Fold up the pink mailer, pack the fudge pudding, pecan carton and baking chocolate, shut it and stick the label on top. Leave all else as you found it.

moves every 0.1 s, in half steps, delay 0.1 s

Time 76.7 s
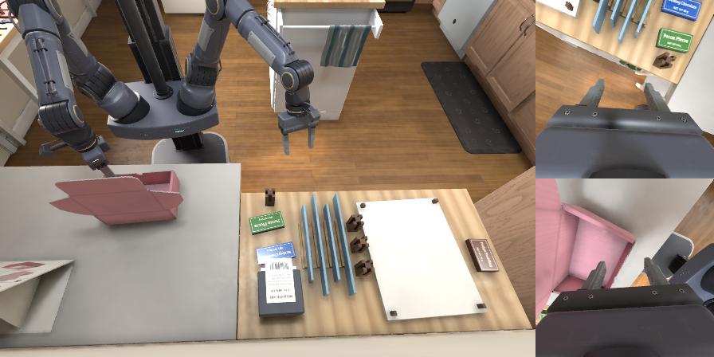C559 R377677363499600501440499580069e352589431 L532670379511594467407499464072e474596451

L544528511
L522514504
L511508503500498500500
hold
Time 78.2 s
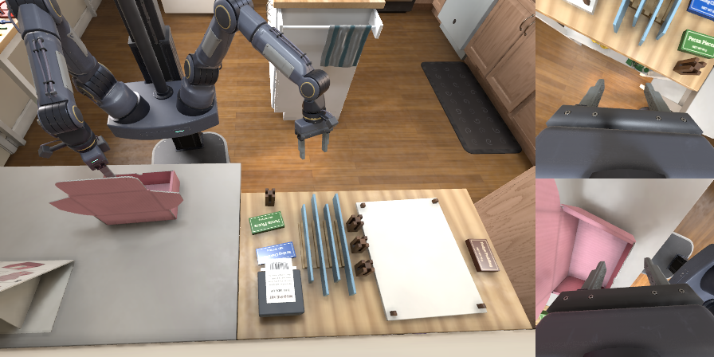C559 R376677363499600501440499580069e351589430 L541676380512594468408498461072e477598448

B499521492
B499531489
B499539486
B500546483
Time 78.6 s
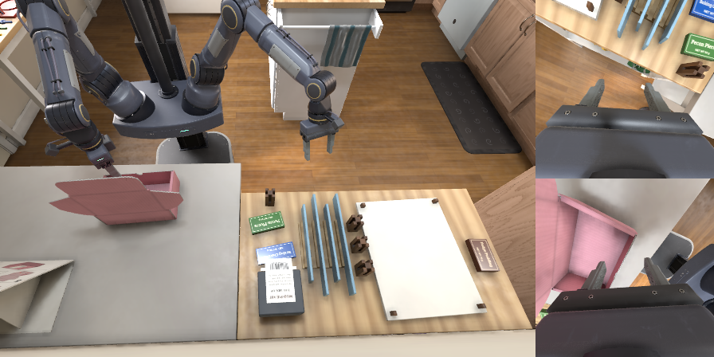C559 R381677365499600501442499581069e358589433 L546676379511594467407499463072e484598448

B500553480
B499559478
B499564476
B500566476
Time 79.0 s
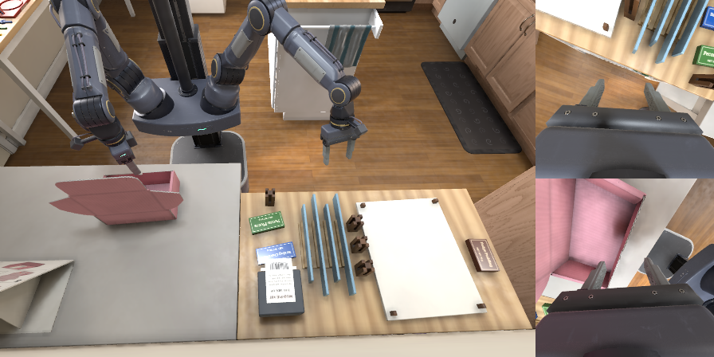C559 R397677369499600501447499585069e378589439 L562676373509594467405499469072e504598446

B500569475
B500569475
B500569474
B499565476
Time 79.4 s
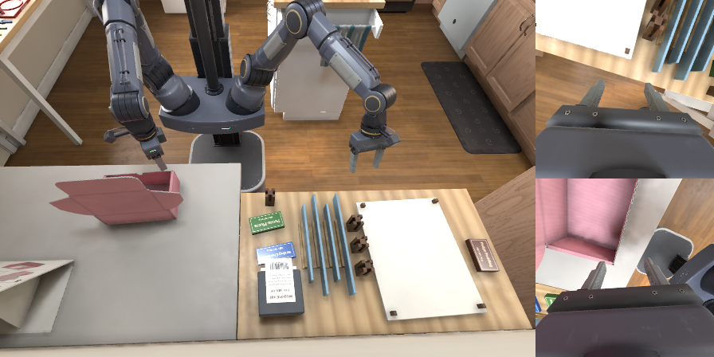C559 R418677374499600501453499588069e404589444 L583676365507594466403498476072e531598442

B499562477
B500557479
B500553480
L498498501 B499546483
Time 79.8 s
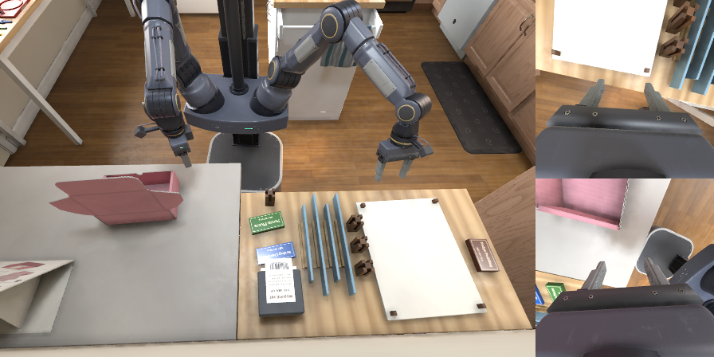C559 R437677377499600501459499591069e428589448 L601676357504594466401498483072e554598437

B499536487
B499528490
B500519493
B500510496
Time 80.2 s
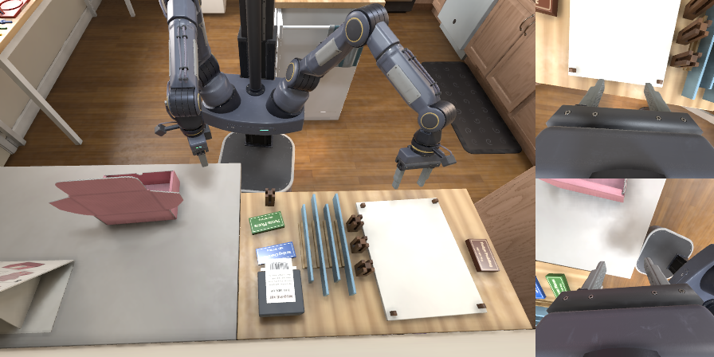C559 R449677378499600501463499593069e443588449 L613676351503594466401498487072e568598433

B501507497
B504515494
B509529488
B513542484
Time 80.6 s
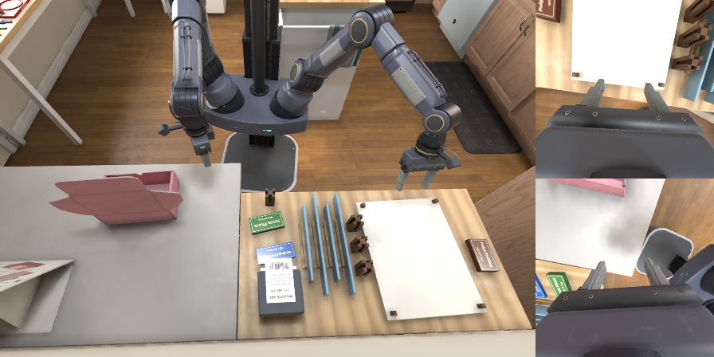C559 R451677377499600501465499594069e447588449 L614675348503594465401499489072e573598431

B516551480
B517554478
B517552478
B515546481
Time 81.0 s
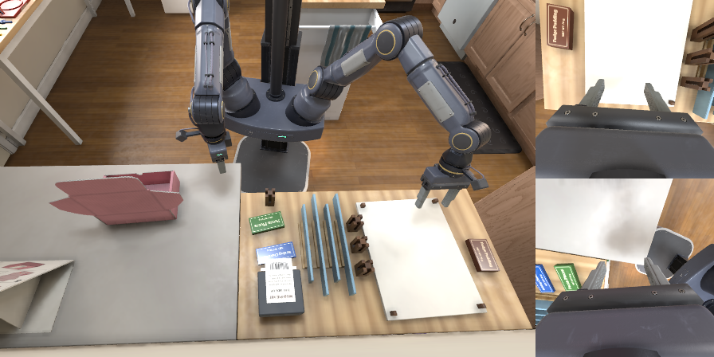C559 R468677370499600501471498596069e470589441 L629676330500594466400498495072e593598414

B512537485
B507524491
hold
hold
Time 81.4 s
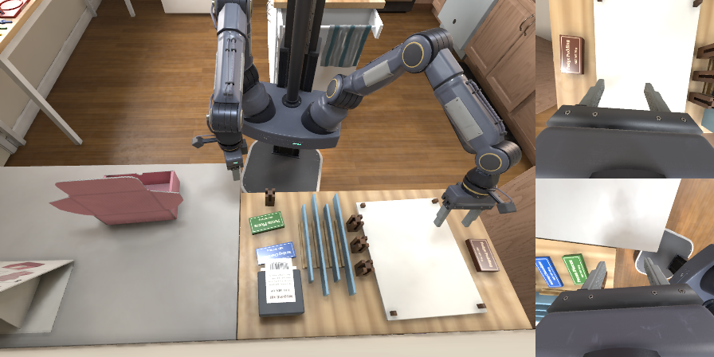C559 R477677365499600501475498597069e478588437 L636677319499594466400498499072e601598407

hold
hold
hold
hold
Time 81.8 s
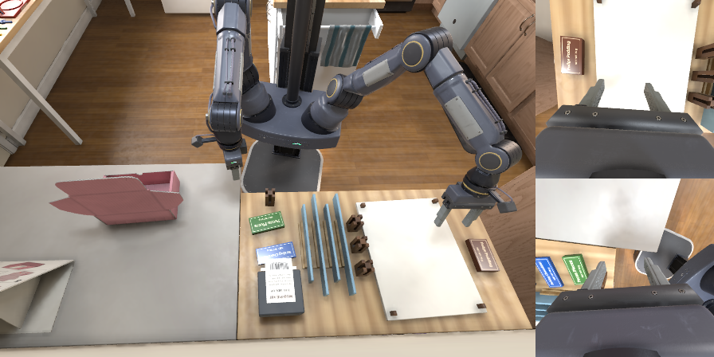C559 R476677365499600501475499597069e479588437 L635676319499594466400498499072e601598406

hold
R500498500 L501498502
R512500485 L516504496
R527500466 L536510491
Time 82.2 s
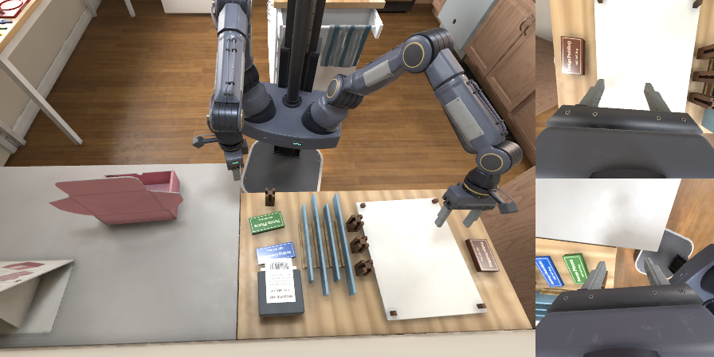C559 R477677364499600501475499597069e480589436 L637677319499594466400498499072e602599405

R545500443 L561518482
R557498428 L577524479499502498500
R564500422497500499500 L583526478
R564502422 L583526478
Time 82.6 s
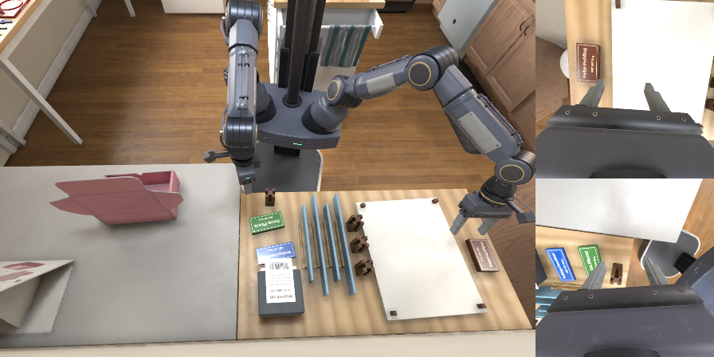C559 R487677351499600501475498597069e485594427 L650681314499594466400499500072e607605399

R560512424 L583526478499500498500
R556522429499502498500 L578524478
R544526446 L563518483499502498500
R527520466 L540510491
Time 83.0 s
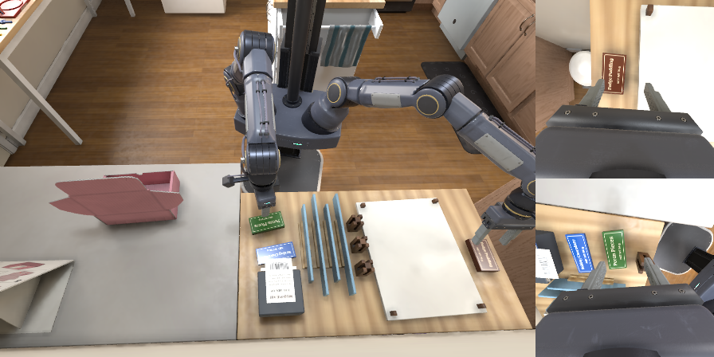C559 R500681335500600501475499597069e493605413 L668687309499594466400499500072e617621390

R514510484 L522502495499500498500
R505506493 L511500499
R501502497 L503498501
L500496500
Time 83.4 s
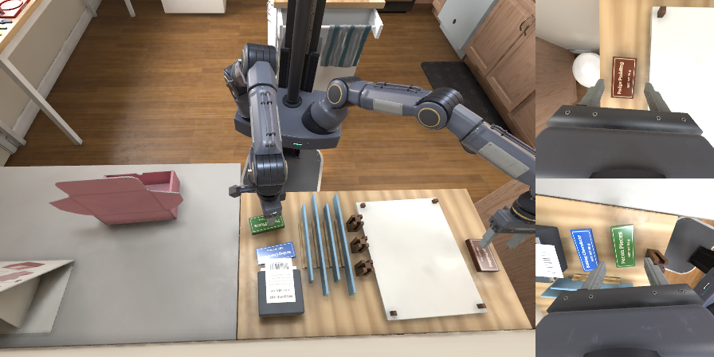C559 R503683331500600501475499597069e495611408 L672689308500594466400500501072e621629388

hold
hold
R492512502 L499514498
R487530500 L498534492
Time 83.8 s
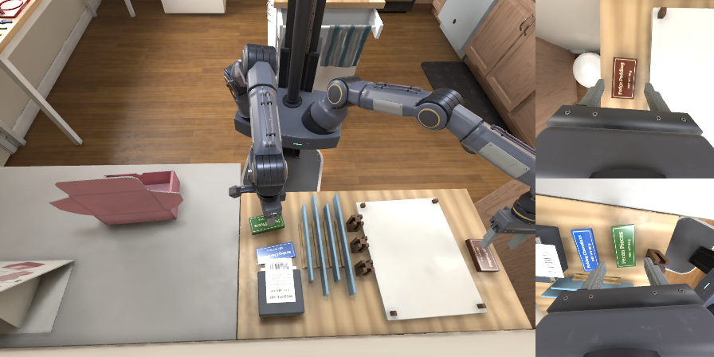C559 R503683331500600500475500597069e495611408 L672689307500594466400500501072e621630387

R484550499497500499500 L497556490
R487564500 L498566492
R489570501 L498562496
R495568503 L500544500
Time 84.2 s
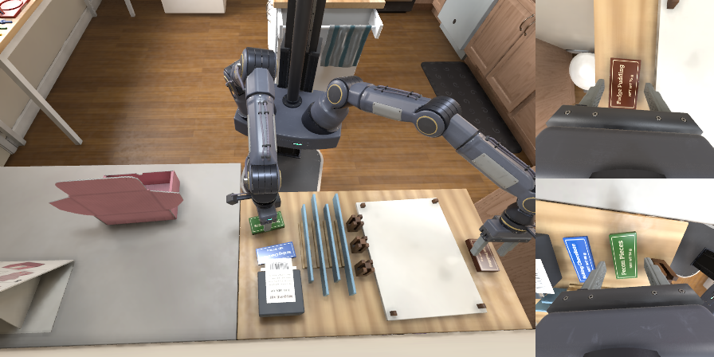C559 R500697330500600499475501597069e495614405 L672703305500594466400500501072e622636385

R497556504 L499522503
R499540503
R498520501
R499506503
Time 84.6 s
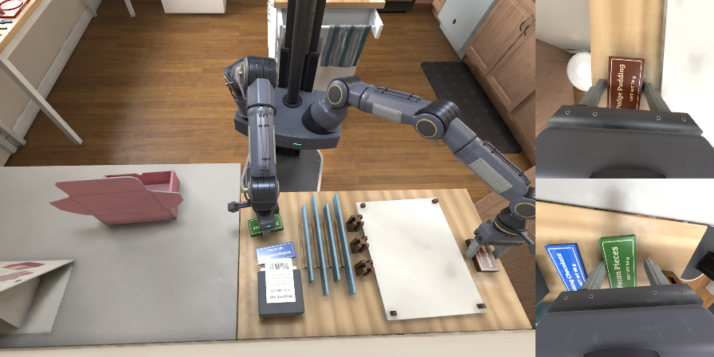C559 R500706330500600499475501597069e495616403 L672706305500594466400500501072e623637384

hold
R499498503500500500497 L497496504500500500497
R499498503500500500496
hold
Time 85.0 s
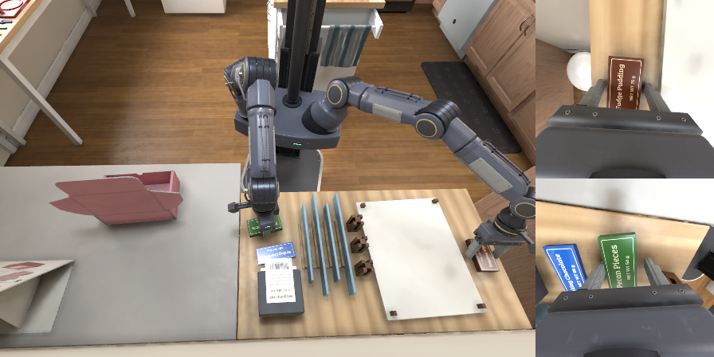C559 R500707330500600499475501597069e496617403 L672706305500594466400500501072e623637384

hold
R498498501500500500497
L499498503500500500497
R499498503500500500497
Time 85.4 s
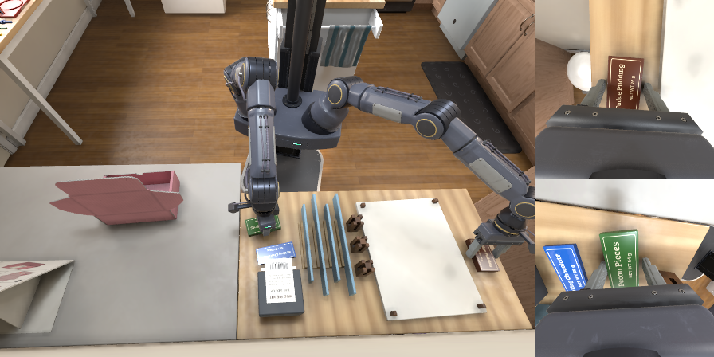C559 R500707330500600499475501597063e496617403 L672706305500594466400500501066e623636384

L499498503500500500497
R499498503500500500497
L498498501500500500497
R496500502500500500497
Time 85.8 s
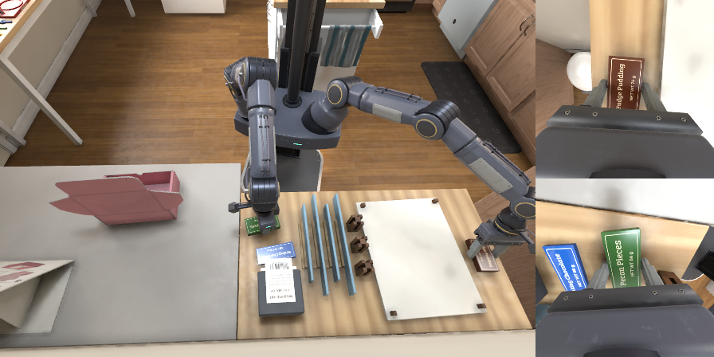C559 R500707330500600500475500597057e496617403 L672706305500594466400500501060e623637384

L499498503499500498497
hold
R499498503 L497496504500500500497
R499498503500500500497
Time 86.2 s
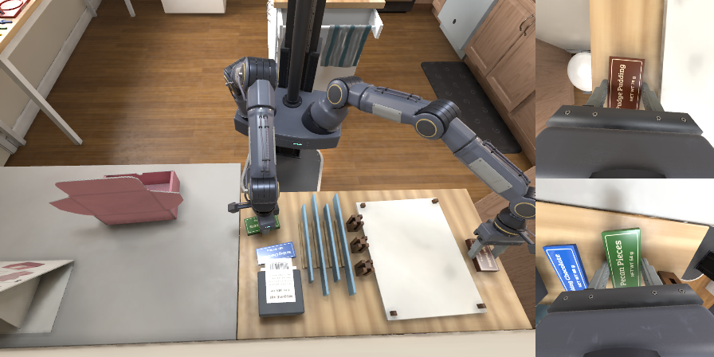C559 R500707330500600500475500597055e496617403 L672706305500594466400500501057e623637384

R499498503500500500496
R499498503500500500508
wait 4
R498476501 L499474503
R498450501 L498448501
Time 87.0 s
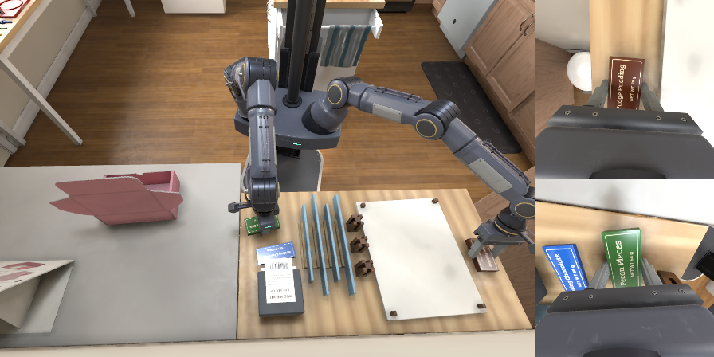C559 R500705330500600500475500597054e495616403 L672705305500594466400500501056e622636385

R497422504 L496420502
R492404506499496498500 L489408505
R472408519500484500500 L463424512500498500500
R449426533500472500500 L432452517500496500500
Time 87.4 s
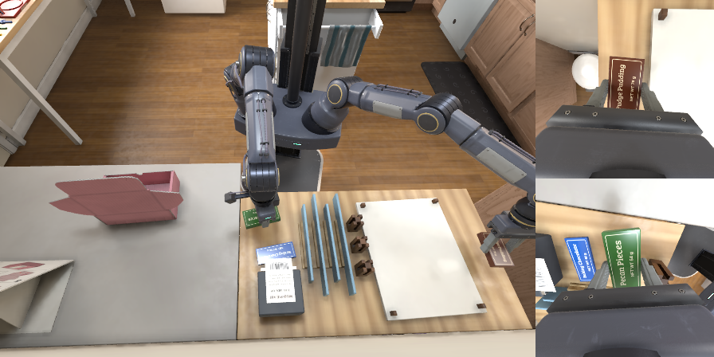C559 R499689331500600499473501596054e494611407 L671689305500594466400500500056e622632386

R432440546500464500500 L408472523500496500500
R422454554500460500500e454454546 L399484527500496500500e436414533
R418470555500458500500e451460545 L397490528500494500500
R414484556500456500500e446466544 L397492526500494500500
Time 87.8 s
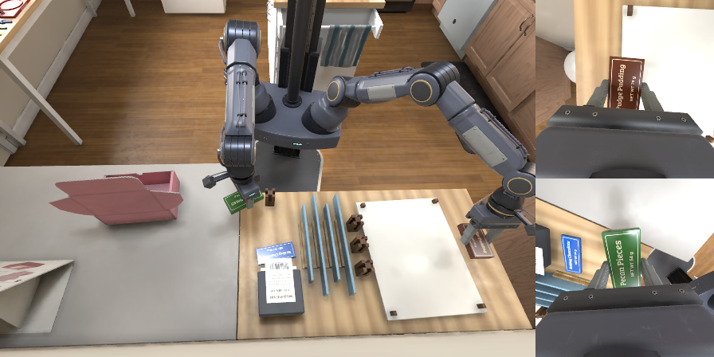C559 R482677342501600499444501583054e481598419 L649684311502594466400500496056e606609395

R410494557500456500500 L395492527500496500500
R409498560501458502500 L395490527500496500500
R410498562501458502500 L395490527500494500500
R411498559500456500500 L397490526501494502500
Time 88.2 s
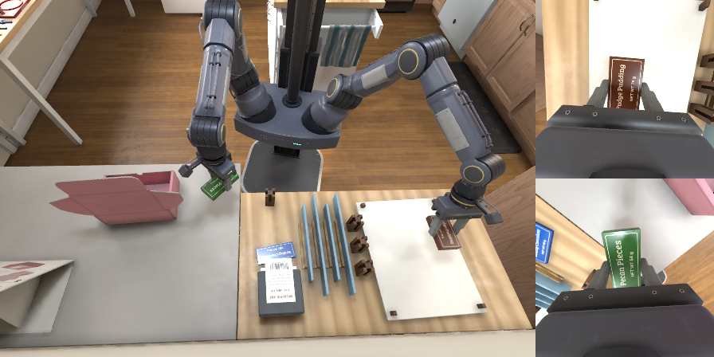C559 R465676353500600499423501563054e472593427 L629683316503594465400501493056e599600402

R409498558500456500500 L397490526501496502500
R413498558500460500500 L397490526500496500500
R430498547500468500500 L397492528500494500500
R449498535501474502500 L395492527500494500500
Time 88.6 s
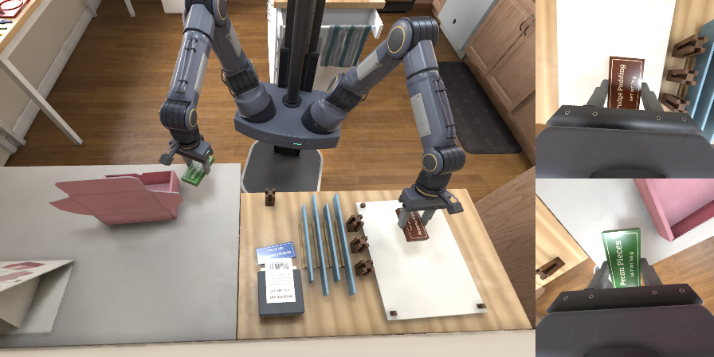C559 R446676366501600499407501537054e460590438 L606681322504594466401500489056e591593410

R473498518501486502500 L397490526500496500500
L397490526500496500500
R501498502500500500500 L397492526501494502500
L395492527501494502500e455490514
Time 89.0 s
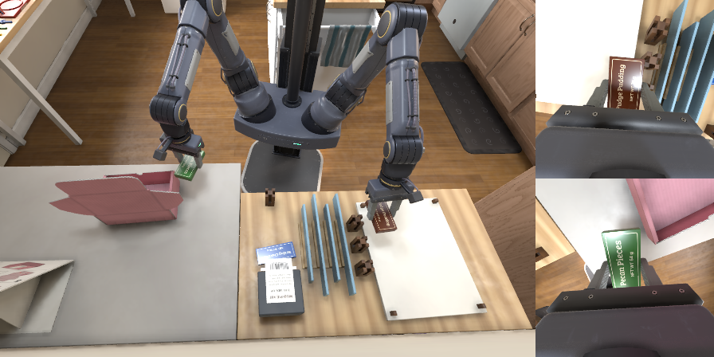C559 R441676369500600500404500528054e457590441 L584680327505594465401500485056e585589417

L398492525500494500500
L397490526500496500500
L397492526500496500500
L397492526500494500500
